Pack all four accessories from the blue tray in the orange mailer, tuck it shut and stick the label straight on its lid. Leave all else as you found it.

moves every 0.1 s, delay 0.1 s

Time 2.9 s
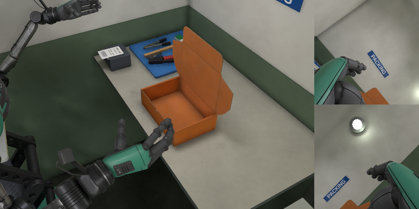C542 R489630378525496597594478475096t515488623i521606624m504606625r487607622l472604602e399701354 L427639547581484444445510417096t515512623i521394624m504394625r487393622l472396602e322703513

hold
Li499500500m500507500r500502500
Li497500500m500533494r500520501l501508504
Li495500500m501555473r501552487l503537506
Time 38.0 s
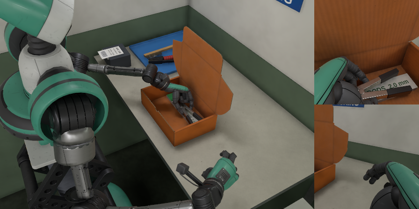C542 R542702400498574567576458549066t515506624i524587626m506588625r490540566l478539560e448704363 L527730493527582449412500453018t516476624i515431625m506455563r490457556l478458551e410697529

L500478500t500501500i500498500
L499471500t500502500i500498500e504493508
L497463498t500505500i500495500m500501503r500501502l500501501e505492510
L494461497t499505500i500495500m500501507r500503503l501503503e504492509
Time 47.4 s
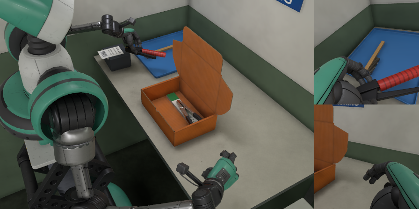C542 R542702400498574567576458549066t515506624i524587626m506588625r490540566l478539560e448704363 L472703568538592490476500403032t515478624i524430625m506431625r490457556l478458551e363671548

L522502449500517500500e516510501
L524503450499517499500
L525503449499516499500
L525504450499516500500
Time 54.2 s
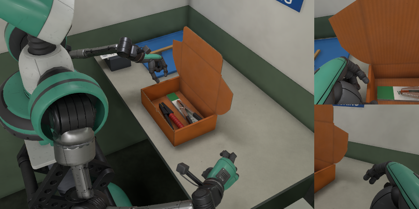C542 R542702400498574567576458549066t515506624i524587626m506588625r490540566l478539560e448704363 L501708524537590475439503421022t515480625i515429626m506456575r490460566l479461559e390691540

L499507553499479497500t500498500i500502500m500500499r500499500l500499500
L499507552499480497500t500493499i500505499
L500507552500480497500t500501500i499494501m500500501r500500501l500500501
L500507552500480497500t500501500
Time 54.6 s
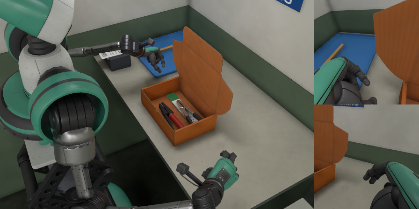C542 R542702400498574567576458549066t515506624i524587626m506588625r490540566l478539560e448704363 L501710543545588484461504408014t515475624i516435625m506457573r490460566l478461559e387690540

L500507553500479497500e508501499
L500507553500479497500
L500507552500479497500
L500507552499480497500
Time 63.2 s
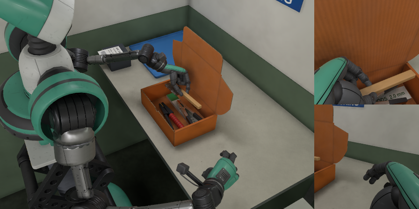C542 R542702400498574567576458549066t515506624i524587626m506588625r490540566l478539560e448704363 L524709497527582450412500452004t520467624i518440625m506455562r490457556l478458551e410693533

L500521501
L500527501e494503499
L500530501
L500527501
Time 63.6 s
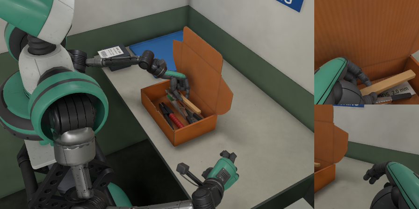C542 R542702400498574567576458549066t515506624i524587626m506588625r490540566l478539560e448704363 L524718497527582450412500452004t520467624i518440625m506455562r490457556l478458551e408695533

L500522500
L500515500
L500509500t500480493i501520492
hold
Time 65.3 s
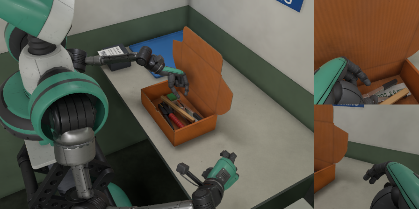C542 R542702400498574567576458549066t515506624i524587626m506588625r490540566l478539560e448704363 L522711496528582450412500452011t519472624i517436626m506455563r490458556l478458551e407694534

L494490496m500500506r500500503l500501503
Lm500500505r500500502l501502503
Lm500501504r500500502
L500500500m500500502r500500502l501501502
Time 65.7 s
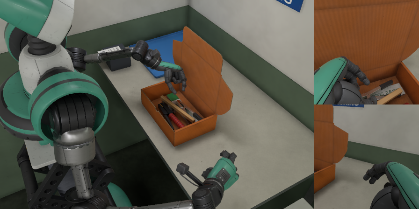C542 R542702400498574567576458549066t515506624i524587626m506588625r490540566l478539560e448704363 L518703494528582450412500452014t516473624i515433626m507456572r490460562l478461556e407693535

Lm500500502r500500502l500500501
Lt499501500i500498500
Lt499509502i500489502m499499510
Lt499523502i502476502m498486535r500500501
Lt500533499i506469499m497457547r500500501l500499501
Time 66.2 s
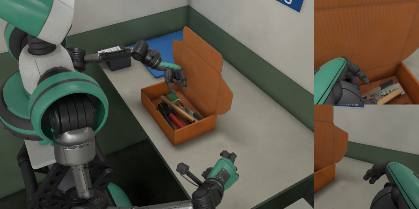C542 R542702400498574567576458549066t515506624i524587626m506588625r490540566l478539560e448704363 L518703494528582450412500452022t515478626i515426627m506457580r490460564l479462558e407693535

Lt501530497i506475497m499443538r500500501
Li507485497m502452517r500500501
Lt500508498m502475502l501500501
Lm502490499
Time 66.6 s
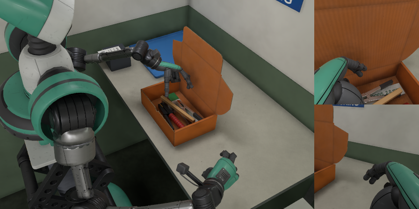C542 R542702400498574567576458549066t515506624i524587626m506588625r490540566l478539560e448704363 L518703494528582450412500452096t515511623i523396625m505399626r490460566l478461559e407693535

hold
B496499501
B485495502
B472491504
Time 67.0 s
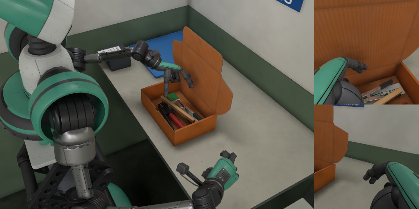C542 R542702400498574567576458550066t515506624i524587626m506588625r490540566l478539560e448704363 L518704494527582450412500452096t515512623i524395625m507394625r490460566l479461560e407693534

B465489505
B470491504
B484495502
hold
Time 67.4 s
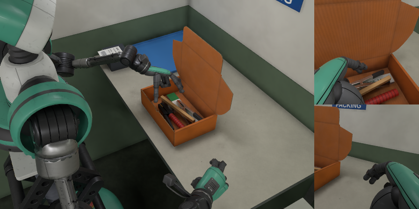C542 R532701391497574567575457550066t515506624i524587626m506588625r490540566l478539560e440704354 L507702485529582451413501451096t515512623i524395624m507394625r490460566l479461560e397693526

hold
hold
hold
hold
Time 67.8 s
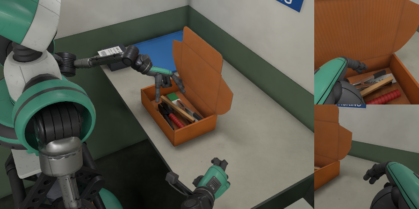C542 R535702394497575567575458551066t515506624i524587626m506588625r490540566l478539560e440704354 L510704487528582450413499451096t515512623i524395624m507394625r490460566l479461560e397693525

hold
hold
hold
hold
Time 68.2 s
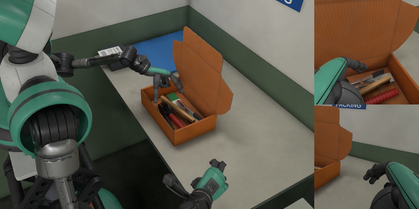C542 R533702392497574567575458550066t515506624i524587626m506588625r490540566l478539560e440704354 L508703486528582450413500451096t515512623i524395624m507394625r490460566l479461560e396693525

hold
R503497505502501498500 L496498507499500499500t500495501i500506501m500506500
R508494512504501495500 L493498518497500499500t500489501i500511501m500512500
R516489525507502492500 L489497534494501497500t500488501i500511500m500513500
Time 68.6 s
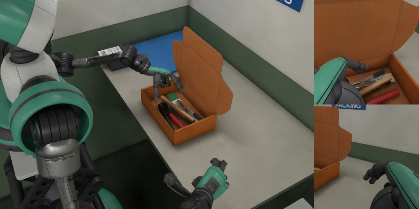C542 R534701394499573568575456549066t515506624i524587626m506588625r490540566l478539560e440704354 L508703488529581449413500451096t515510624i524399626m507397625r490460566l479461560e396693525

R521486534510503489500 L486494545493502495500t500487500i500507499m500513500
R525483541513504487500 L483490553494503492500t500494500i500506499m500505500
R527483543514504486500e511506525 L483486554496505489500t500495500m500505500
R528482543514505486500e512502516 L485482549499507486500t500496500i500501500m500501500
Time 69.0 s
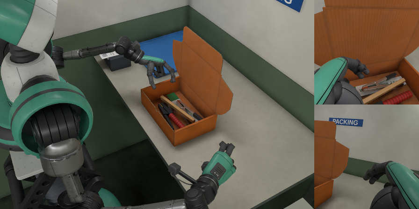C542 R542696405510564576570441541066t515506624i524587626m506588625r490540566l478539560e444707363 L503701503532575443412502453072t515496624i524409625m506410625r490460566l479461560e384689532

R528483542513505485500e513501515 L488479543502508484500t500490500i500502500m500505500r500500499l500499499
R528482543514505485500e516500517 L489479536504509482500t500497500m500501500r500499500l500499500
R529483544514505485500e519499517 L489480532504509482500t500502500r500500501
R529484544513505486500e522497518 L488482531504508481500r500500501l500500501
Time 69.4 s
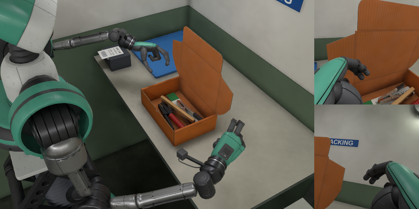C542 R554688423525545586558422524066t515506624i524587626m506588625r490540566l478539560e449708370 L498693521542569440410522462061t515489624i524412625m506414625r490460565l479461559e372681538

R528485544512505487500e525496522 L486484532504506481500t500503500
R526486544511504489500e526494524 L487486532504505480500
R524489543509503491500e526492523 L490486531504504480500
R520492541506502493500e525491520 L499483525504504480500
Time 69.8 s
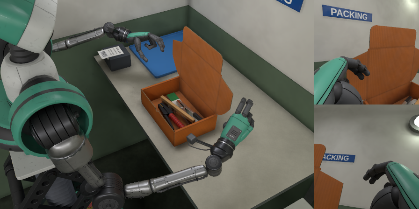C542 R565681441536525590544410507066t515506624i524587626m506588625r490540566l478539560e459706378 L493686534554560440416547472065t515494624i524413625m506413625r490460566l479461560e367684535

R517494537504502496500e520491520 L509478517504504480500
R512496528 L518470508505504480500
R507498518 L525467502505504480500
R503500508 L531467497505504482500
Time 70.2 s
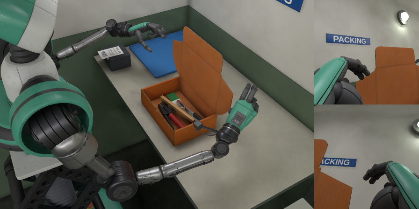C542 R572678456539516591538407500066t515506624i524587626m506588625r490540566l478539560e468702386 L495677542565546440431570479065t515494624i524413625m506413625r490460566l479461560e377692529

L537472495504504485500
L540480496503503490500
L540490498502502494500
L531497499
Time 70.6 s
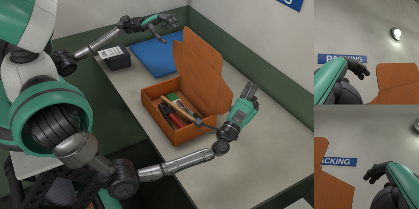C542 R573678458540516590538408500066t515506624i524587626m506588625r490540566l478539560e468702388 L512665540570535438447584488065t515494624i524413625m506413625r490460566l479461560e396692527

L521500500
L510500500
hold
hold
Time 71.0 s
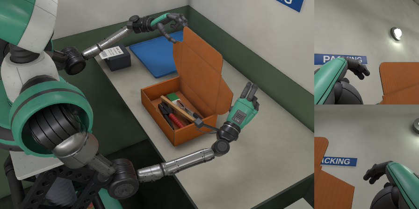C542 R573678458540516590538408500066t515506624i524587626m506588625r490540566l478539560e468702388 L520664540571535438448585489065t515494624i524413625m506413625r490460566l479461560e406689526

hold
hold
L503500493500500499500
L506499485
L509499475501500498500
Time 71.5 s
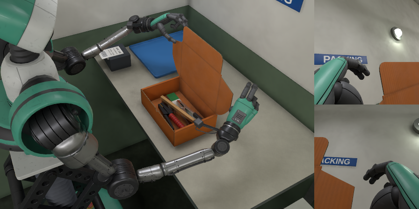C542 R573678458540516590538408500066t515506624i524587626m506588625r490540566l478539560e468702388 L520664539571535439449585488065t515494624i524413625m506413625r490460566l479461560e406689526

L509498471504499496500
L506499474507499493500
L502500482510500490500
L498501490512500487500
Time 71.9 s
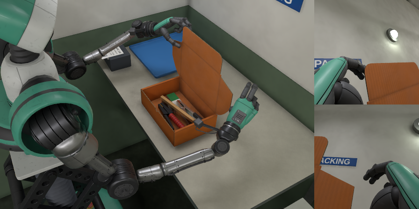C542 R573678458540516590538408500066t515506624i524587626m506588625r490540566l478539560e468702388 L523664529573534441453588492065t515494624i524413625m506413625r490460566l479461560e407692521

L496502494513500486500
L495502495514499485500
L495503494514499485500
L496504494514500485500t497500500i501500500e503502494
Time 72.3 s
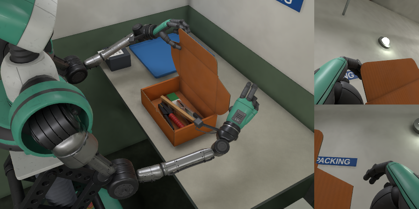C542 R573678458540516590538408500066t515506624i524587626m506588625r490540566l478539560e468702388 L522664527579529447470595508066t518494624i523412625m506413625r490460566l479461560e409694517

L497505494514500485500t494500500
L497508494514500484500
L497511494513500483500t490501500i502502501e504501495
L498514494512500483500t489502499e503499499
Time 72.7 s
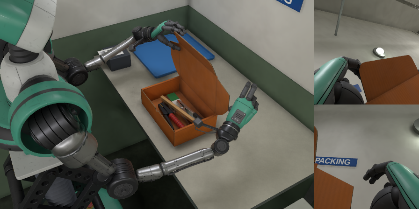C542 R573678458540516590538407500066t515506624i524587626m506588625r490540566l478539560e468702388 L520665525585521452490596525065t521492625i522411625m506413625r490460566l479461560e410695515

L498518495511500483500t489504499i502504500e504499498
L498524496508499484500t490505499i502505500e507500494
L498528498505499486500t492506499i502505500e508501492
L498527502501499491500t495506500i502505501
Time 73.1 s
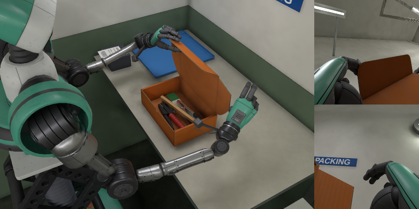C542 R573678458540516590538407500066t515506624i524587626m506588625r490540566l478539560e468702388 L518670524589508454511592537064t513491624i523411625m506413625r490460566l479461560e411696513

L496521507498500496500t498506500
L490509517495499501500t499505500
L484499526492499504500t500505499i500508500
L482495532489497506500t503497500i499504500m500502500r500500499l500500499
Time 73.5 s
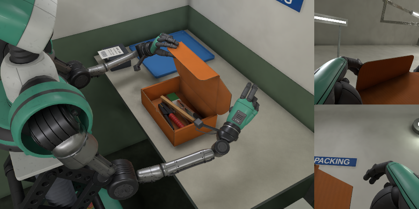C542 R573678457540516590538408500066t515506624i524587626m506588625r490540566l478539560e468702388 L516677524589500455518591536068t511494624i525408625m506413625r490460566l479461560e412696512

L483496531487495507500t505487500i498506500m500506499r500500497l500500498
L487499527485493509500t504481499i498508500m500508499l501500497
L490501524485492509500t502502500i499500500m500498500r500500501l500500501
R500499499 L492503522485492509500e481509495
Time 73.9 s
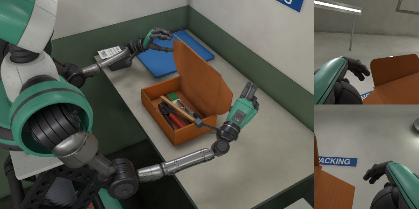C542 R573678458540516590538408500066t515506624i524587626m506588625r490540566l478539560e468702388 L510676537592501460509597522058t514489624i524414625m506417624r490460565l478461559e405699512

L493504522484492509500m500494501l500500502e481508495
L493503522484491509500t500504500
L493503521484491509500
L493503521485491509500e486507491
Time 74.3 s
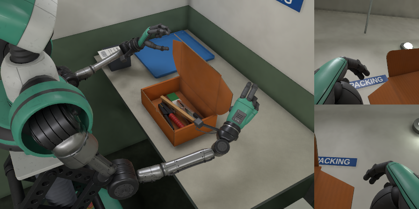C542 R573678458540516590538408500066t515506624i524587626m506588625r490540566l478539560e469702388 L507677546595505469495600501065t515493624i523413625m506413625r490460566l479461560e398702510

L494503521485491509500
L501502518486492509500
L510501513489494507500
L523500505493496505500
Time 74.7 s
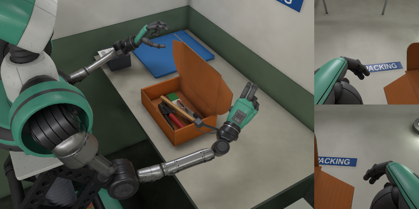C542 R573678458540516590538408500066t515506624i524587626m506588625r490540566l478539560e469702388 L505679556597513480482596476066t515494624i523413625m506413625r490460566l479461560e393704508

L533499499496497502500e520494504
L533498495
L524499496
L512499498
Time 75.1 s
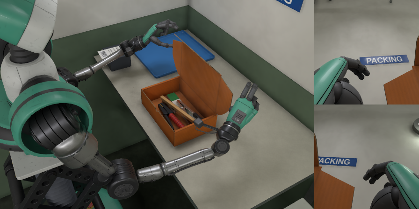C542 R573678458540516590538408500066t515506624i524587626m506588625r490540566l478539560e468702388 L514679557597516482479593469066t515494624i523413625m506413625r490460566l479461560e399702509

L504500499500500501500
hold
hold
hold
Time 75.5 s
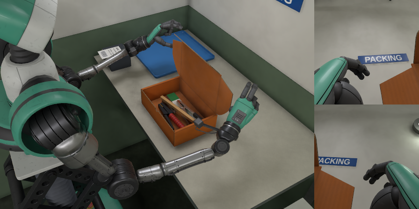C542 R573678458540516590538408500066t515506624i524587626m506588625r490540566l478539560e468702388 L519679556597516482479593469066t515494624i523413625m506413625r490460566l479461560e402701509

R497500500 L500500497
R493500501 L500500493
R488500501 L498501489
R485500500e489506491 L496501487
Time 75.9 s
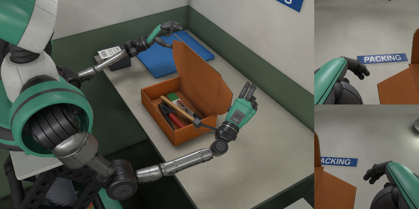C542 R572678458540516590538408500066t515506624i524587626m506588625r490540566l478539560e467702388 L519679555597517483478593469066t515494624i523413625m506413625r490460566l479461560e401702509

R482501498e488506485 L492501486
R481501497e486506485 L489500485
R479501497500501500500e482507490 L486501484t503501500
R478501498500502500500e478508494 L485502482499499499500t505501501
